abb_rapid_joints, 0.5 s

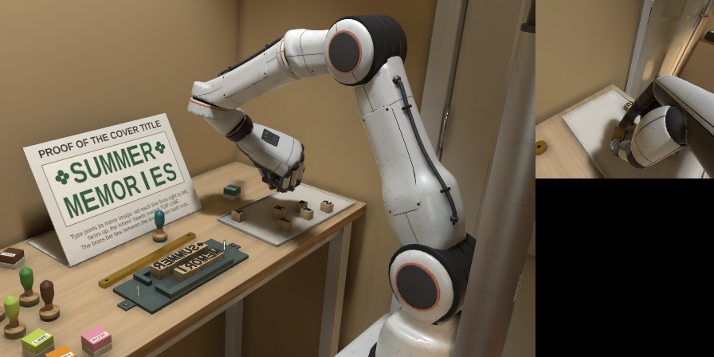R joints 6 24 94 -73 105 132, 560 -237 64, 19 -39 -90, -88 -48 3, 10, tips 21 43 176, 22 86 179, 9 63 95, -14 59 84, -31 58 76. Torso joints 372. Base. Camera -209 731 571, 60 -71 -37, -75 -66 5
MoveAbsJ [5.8,24.4,94.0,-72.7,104.8,132.4], vmax, fine, tool0;
g_MoveTo 9.9;
Set_thumb [21.4,43.4,176.3];
Set_index [22.4,86.4,178.8];
Set_middle [9.3,62.7,94.6];
Set_ring [-14.2,59.5,84.2];
Set_little [-30.7,57.6,76.2];
Set_torso [371.8];
Set_base [0.0,0.0,0.0];

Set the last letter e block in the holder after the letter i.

MoveAbsJ [10.5,29.9,81.0,-65.0,130.9,104.6], vmax, fine, tool0;
g_MoveTo 0.0;
Set_thumb [22.6,52.3,174.4];
Set_index [23.5,76.2,175.7];
Set_middle [9.3,63.7,90.3];
Set_ring [-14.1,60.6,80.1];
Set_little [-30.6,58.6,73.0];
Set_base [-0.1,0.1,0.0];
